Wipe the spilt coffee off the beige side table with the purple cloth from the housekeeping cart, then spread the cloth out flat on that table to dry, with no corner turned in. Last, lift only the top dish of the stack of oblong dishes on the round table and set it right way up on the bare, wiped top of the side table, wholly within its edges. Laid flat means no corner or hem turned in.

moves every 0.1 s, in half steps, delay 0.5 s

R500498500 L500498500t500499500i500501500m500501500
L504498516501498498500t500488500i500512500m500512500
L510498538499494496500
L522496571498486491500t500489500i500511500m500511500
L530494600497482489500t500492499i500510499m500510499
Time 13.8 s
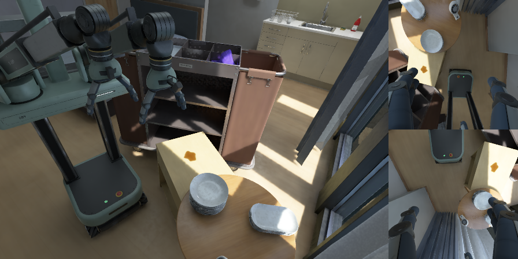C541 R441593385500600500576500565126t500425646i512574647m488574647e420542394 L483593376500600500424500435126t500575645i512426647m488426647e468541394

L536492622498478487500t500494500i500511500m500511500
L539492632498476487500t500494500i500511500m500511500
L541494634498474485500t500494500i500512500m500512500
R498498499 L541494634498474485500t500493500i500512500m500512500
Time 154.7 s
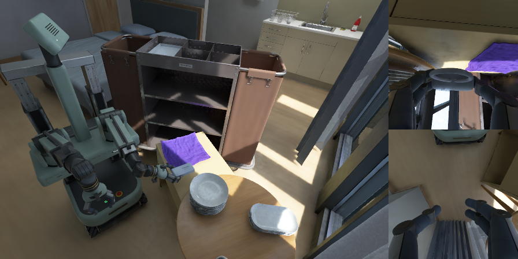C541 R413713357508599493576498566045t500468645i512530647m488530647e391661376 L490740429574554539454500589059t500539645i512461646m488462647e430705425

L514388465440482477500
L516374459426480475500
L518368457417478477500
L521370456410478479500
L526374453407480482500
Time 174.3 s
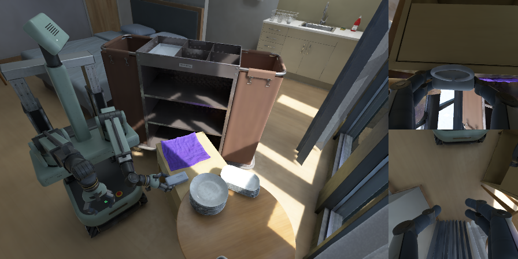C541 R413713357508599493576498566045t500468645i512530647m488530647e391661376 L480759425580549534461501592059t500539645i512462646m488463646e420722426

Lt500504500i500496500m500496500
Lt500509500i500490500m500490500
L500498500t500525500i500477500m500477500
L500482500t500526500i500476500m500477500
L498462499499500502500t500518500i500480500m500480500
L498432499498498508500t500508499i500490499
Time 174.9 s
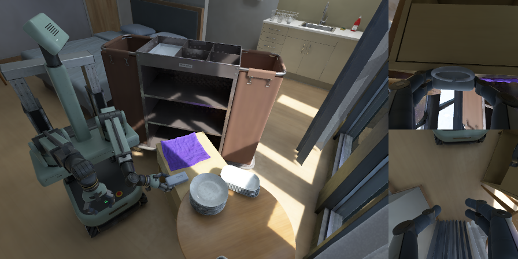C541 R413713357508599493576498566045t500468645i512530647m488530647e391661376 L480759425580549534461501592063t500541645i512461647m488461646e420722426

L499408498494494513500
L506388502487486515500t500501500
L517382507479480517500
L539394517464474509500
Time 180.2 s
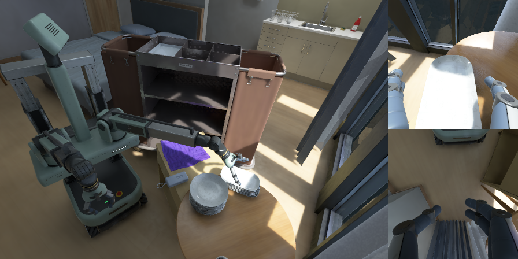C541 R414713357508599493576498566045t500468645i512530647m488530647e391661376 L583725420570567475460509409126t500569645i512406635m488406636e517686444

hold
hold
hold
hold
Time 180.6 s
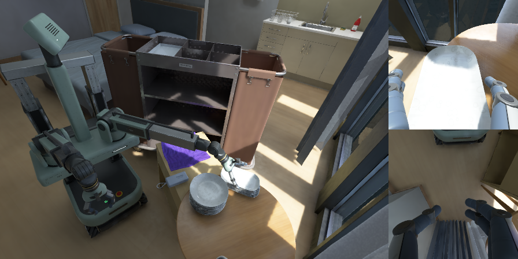C541 R414713357508599493576498566045t500468645i512530647m488530647e391661376 L584735421570567474458509410126t500569645i512406635m488406636e517695446

Lm500511507
Lm500517509
Lm500521511
Lm500522509
Lm500523507
Lm500523506
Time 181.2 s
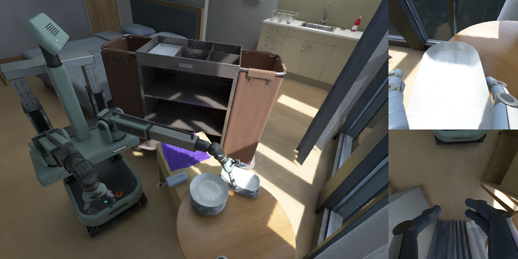C541 R414713357508599493576498566045t500468645i512530647m488530647e391661376 L584736422570567474458508410126t500570645i512406635m488406636e518696446

Lm500523506
Lm500523505
Lm500524504
Lm500524504
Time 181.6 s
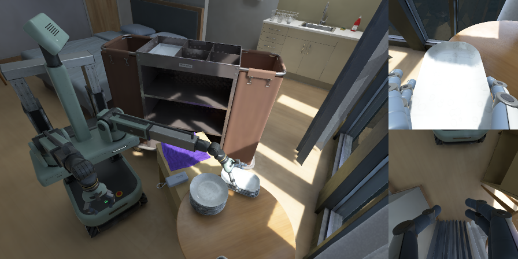C541 R414713357508599493576498566045t500468645i512530647m488530647e391661376 L584736422570567474458509410126t500571645i512406635m488425646e518696446

L498500499m500522504
hold
hold
hold
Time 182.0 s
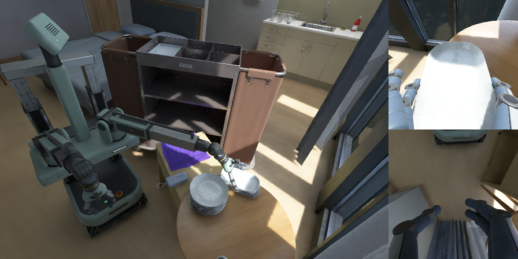C541 R414713357508599493576498566045t500468645i512530647m488530647e391661376 L584736422570567474458509410126t500577643i512406635m488433648e518696446

L501496502
L503492505
L504486507
L503480505
L501472504
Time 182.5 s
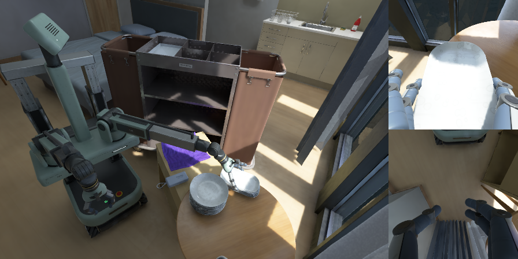C541 R413713357508599493576498566045t500468645i512530647m488530647e391661376 L584736422570567474458509410126t500579642i512406635m488435649e517696446

L499462502
L495444505
L491428508
L483424516
L477434523
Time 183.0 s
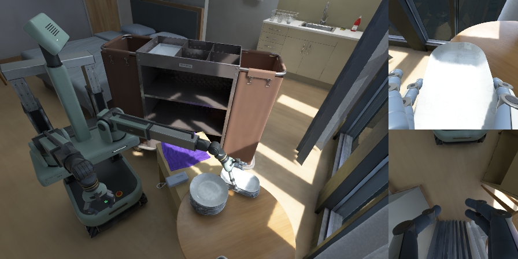C541 R414713357508599493576499566045t500468645i512530647m488530647e391661376 L584735423570567474458509410126t500579642i512406635m488436649e518694447

L480456519
hold
L495490503
hold
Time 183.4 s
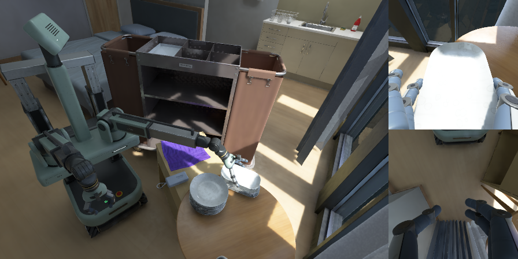C541 R414713357508599493576499566045t500468645i512530647m488530647e391661376 L584727423570567474458509410126t500579642i512406635m488436649e517688448

hold
L485494517500488500500
L471494537500474500500
L448492564500456500500
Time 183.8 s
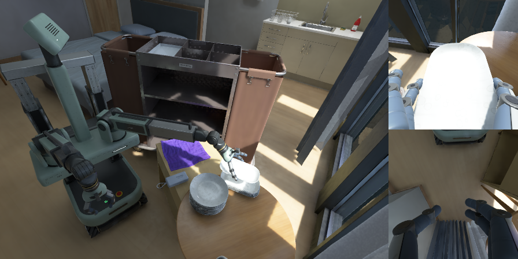C541 R414713357508599493576499566045t500468645i512530647m488530647e391661376 L581719426570567474458509410126t500579642i512406635m488436649e514681450

L436494579500442500500
L425498589500434500500
L419502587500432500500
L414508584501430498500
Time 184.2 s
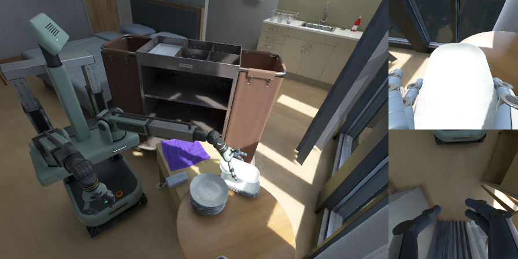C541 R414713357508599493576499566045t500468645i512530647m488530647e391661376 L580719428571567476461509408126t500579642i512406635m488436649e512681450

L412518581501432498500
L416538570500440500500
L423560559500452500500
L439580541502468501500
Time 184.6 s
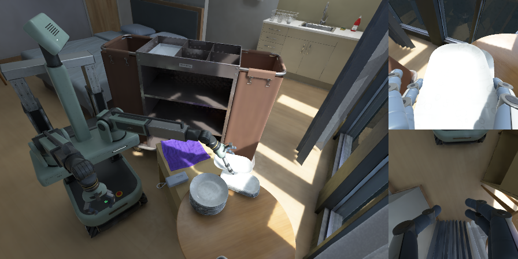C541 R414713357508599493576499566045t500468645i512530647m488530647e391661376 L571719440574567496488508401126t500579642i512406635m488436649e502681450

L452592524502484501500
L466594509
L475590501
L483582493
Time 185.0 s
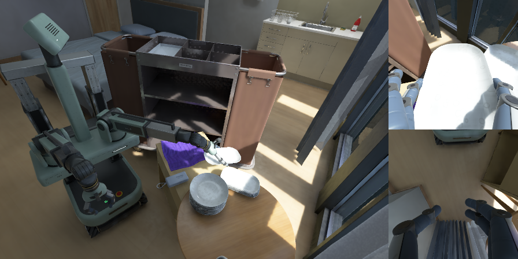C541 R414713357508599493576499566045t500468645i512530647m488530647e391661376 L555723456570566527530508405126t500579642i512406635m488436649e488687449

L488574492
L492562491
L494550492
L498536493
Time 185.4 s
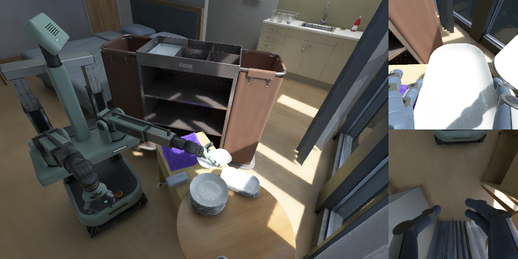C541 R414713357508599493576498566045t500468645i512530647m488530647e391661376 L547737460567566534539508408126t500579642i512406635m488436649e484697449

L499526496
L499512498
L498504499
hold
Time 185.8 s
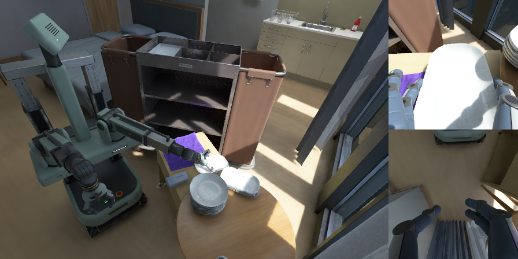C541 R414713357508599493576498566045t500468645i512530647m488530647e391661376 L545752459566566535539508408126t500579642i512406635m488436649e482710448

hold
hold
hold
L500500500
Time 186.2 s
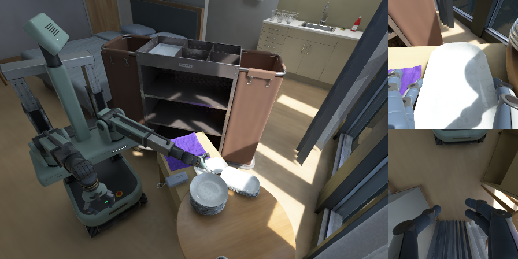C541 R414713357508599493576498566045t500468645i512530647m488530647e391661376 L545756458566566535539509408126t500579642i512406635m488436649e482713448

L500502500
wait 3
Lt500499500m500493499
Lt500499500m500485495
Lt500499500m500480492
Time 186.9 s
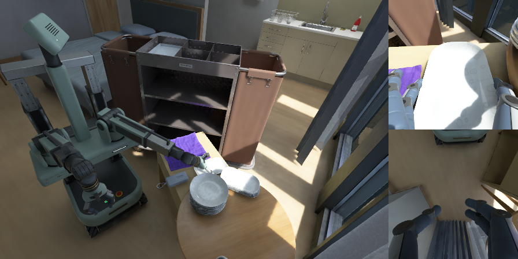C541 R413713357508599493576498566045t500468645i512530647m488530647e391661376 L545757458566566535539509408126t500579642i512406635m488436649e482713448

Lm500478489
L500498500t500501500m500489495
hold
Lm500498500
Lm500498499
hold
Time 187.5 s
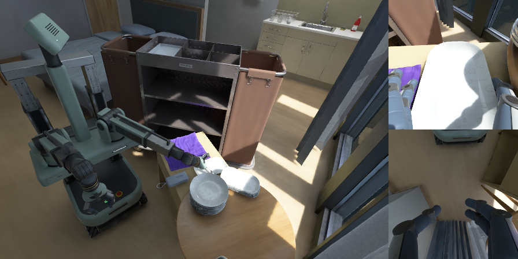C541 R414713357508599493576498566045t500468645i512530647m488530647e391661376 L545757458566566535539509408126t500579641i512406635m488417642e482713448

Lm500499498
Lm500493495
Lm500492494
Lm500492494
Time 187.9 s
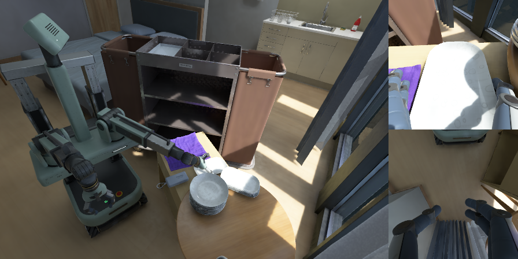C541 R414713357508599493576498566045t500468645i512530647m488530647e391661376 L545757458566566534539508408126t500580641i512406635m488410639e482713448

hold
L500492500m500495496
L500482500
L499464502
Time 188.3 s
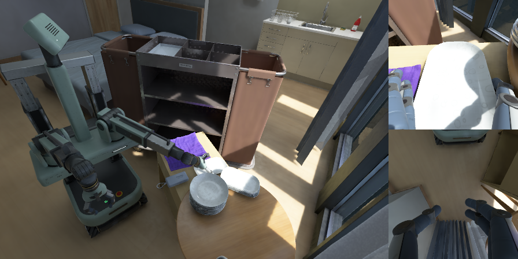C541 R414713357508599493576498566045t500468645i512530647m488530647e391661376 L545757458566566534539508408126t500580641i512406635m488409639e482713448

L500446506
L501426513
L499412518
L494402521
L492398523
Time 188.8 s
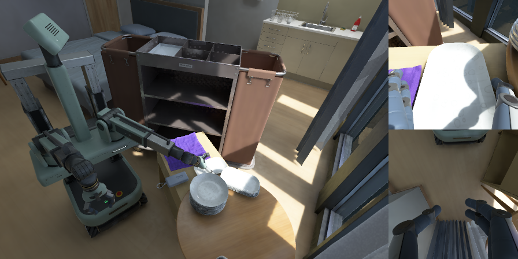C541 R414713357508599493576498566045t500468645i512530647m488530647e391661376 L545755458566566534539508408126t500580641i512406635m488408638e482712448

L490406520
L491420516
L492444512
L496468507
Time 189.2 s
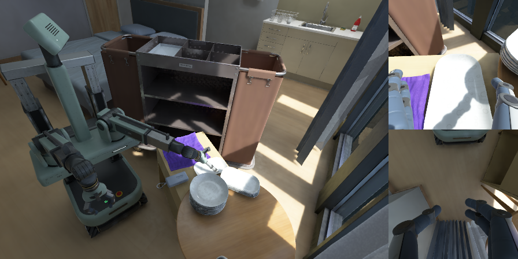C541 R414713357508599493576498566045t500468645i512530647m488530647e391661376 L545741461566567534539508408126t500580641i512406635m488408638e481700450

hold
hold
hold
L507506490484500504500t500495504i500520511m500515508
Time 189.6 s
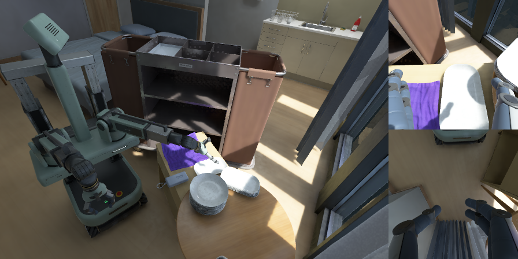C541 R413713357508599493576498566045t500468645i512530647m488530647e391661376 L543727464566566534539508408126t500580641i512406635m488408638e480689453

L512516479464500509500m500515508
L522520465440500512500m500513506
L530518454423500514500m500503501
L536504446411498512500m500498498
L541488445404496510500m500496497
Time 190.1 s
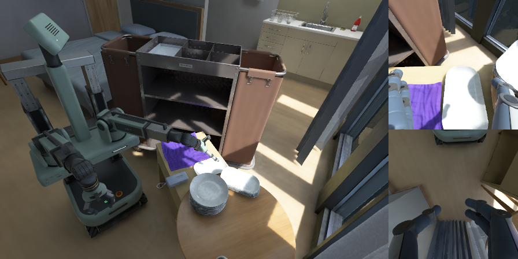C541 R414713357508599493576498566045t500468645i512530647m488530647e391661376 L543726464566567534539508408126t500580641i512406636m488408638e480687453

L547468451400492507500m500495496
L553454459401490503500
L560440473402486501500m500496497
L563430489403484497500m500500499
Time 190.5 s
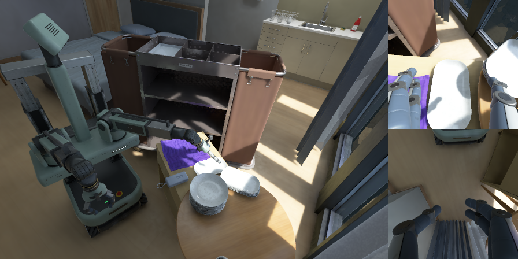C541 R414713357508599493576498566045t500468645i512530647m488530647e391661376 L547730457561579509540479411126t500575645i512425646m488427649e487684461

L566420510404482495500
L565416527409480493500
L559424535421480494500
L546438536439484495500
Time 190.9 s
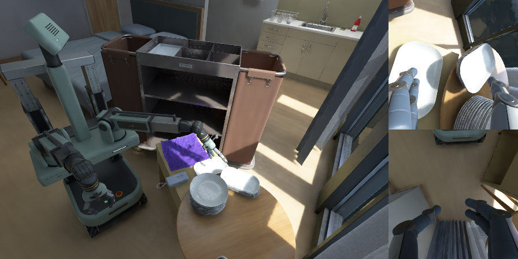C541 R414713357508599493576498566045t500468645i512530647m488530647e391661376 L555725448559574467545436437126t500575645i512425646m488425647e496683475

L526460524462490495500
hold
L501492502
hold
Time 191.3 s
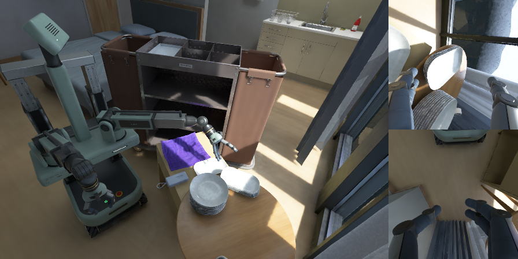C541 R414713357508599493576498566045t500468645i512530647m488530647e391661376 L566711449565546440548413485126t500575645i512425646m488426647e502686489

L500498500500500500500
hold
R500502500 L501502498
R500514500e500516500 L498514499e500516500
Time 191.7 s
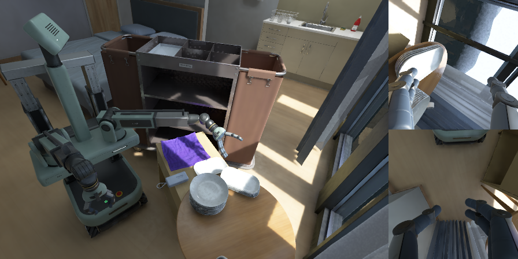C541 R414713357508599493576498566045t500468645i512530647m488530647e391661376 L571705453570531435546412507126t500575645i512425646m488426647e503688493

R500532500e500532500 L498530499e498534499
R498550499e500550500 L498548499e498552501
R498562499e498562499 L500560500e500560500
R498562499e500562500 L500562500e500562500
R500552500e500552500 L500552500e500554500
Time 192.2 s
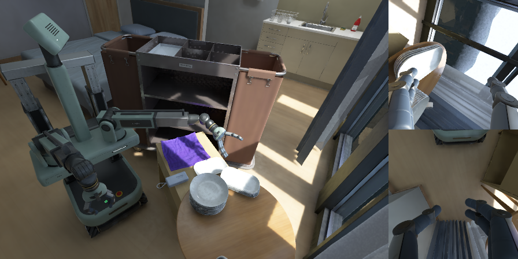C541 R414714357508599493576498566045t500468645i512530647m488530647e391662376 L571705453570531435546412508126t500575645i512425646m488426647e503688493

R500546500e500548500 L500546500e500548500
R500548500e500550500 L498548499e500550500
R498550499e500552500 L499548498e500550500
R498540499e500544500 L499538498e500542500
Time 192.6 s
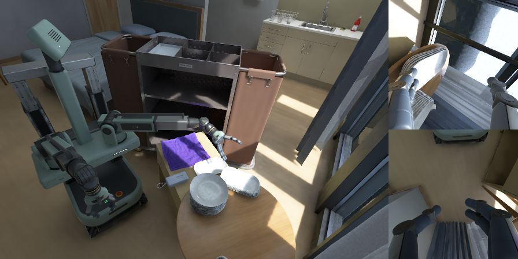C541 R413724357508599493576498566045t500468645i512530647m488530647e391672376 L571715453570531435546412508126t500575645i512425646m488426647e503698493

R499524498 L501522498
L500510500
hold
R500500500
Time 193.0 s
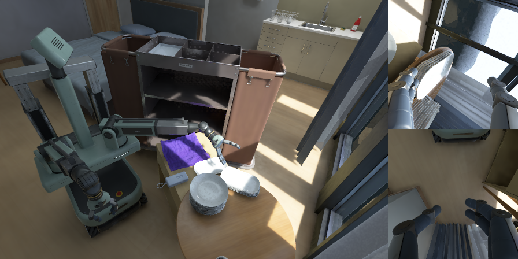C541 R414731357508599493576498566045t500468645i512530647m488530647e391678376 L571723453570531435546412508126t500575645i512425646m488426647e503704493

hold
hold
hold
L504498493
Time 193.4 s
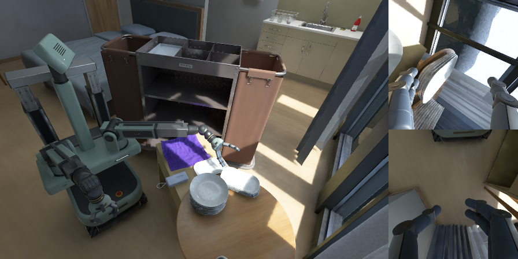C541 R413735357508599493576499566045t500468645i512530647m488530647e391683376 L571727453570531435546412508126t500575645i512425646m488426647e503710493

L510498486498500499500
L514500481
L516500480496500499500
L522500479497500497500
L528498481
L536498483497498495500
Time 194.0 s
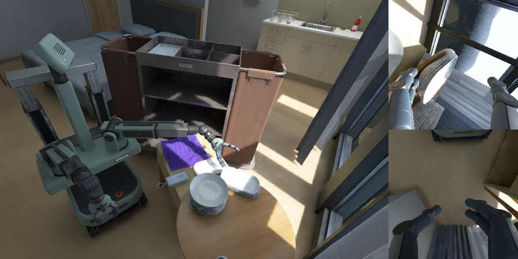C541 R414736357508599493576499566045t500468645i512530647m488530647e391683376 L571727453570531435546412508126t500575645i512425646m488426647e504710492

L540498484495498495500
L542498483495500495500
L544498483495500495500
L545498482493500494500m500503501
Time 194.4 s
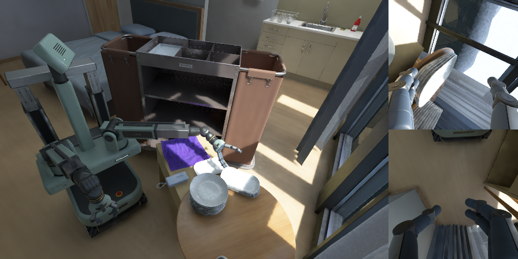C541 R414736357508599493576499566045t500468645i512530647m488530647e391683376 L574727450570529435545411509126t500575645i512425646m488426647e506711490

L543498479493500494500
L542498477493500494500m500504501
L543498475494498492500m500504501
L541498474494498492500m500504502
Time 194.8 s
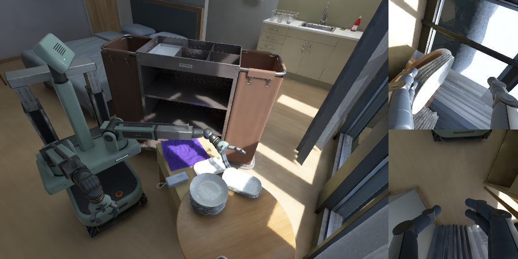C541 R414736357508599493576499566045t500468645i512530647m488530647e391683376 L581727447571526434543410511126t500575645i512425646m488424646e514713488

L537498473492498491500m500504502
L524498467
L509498461493498494500m500501500
L498498456493498494500
